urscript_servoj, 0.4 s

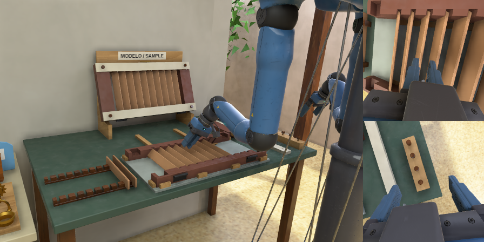R joints 38 -7 128 19 -95 -32, 419 -389 181, 52 0 -85, 0 -100 0, 94. L joints -6 -7 108 -29 -86 7, 454 287 79, 28 46 -84, 12 -89 -44, 19. Torso joints 776. Base. Camera -621 845 558, 86 -42 -30, -42 -90 5
servoj([0.6623, -0.1281, 2.2297, 0.3294, -1.6501, -0.5630]) # right
rq_move(0) # right
servoj([-0.0971, -0.1203, 1.8831, -0.5030, -1.4976, 0.1170]) # left
rq_move(204) # left
set_torso([0.776])
set_base([0.000, 0.000, 0.0000])

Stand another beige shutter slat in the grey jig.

servoj([0.6605, -0.1281, 2.2298, 0.3275, -1.6498, -0.5617]) # right
servoj([0.2910, -0.1299, 1.9367, -0.2453, -1.4006, -0.2250]) # left
set_base([0.000, 0.000, 0.0004])
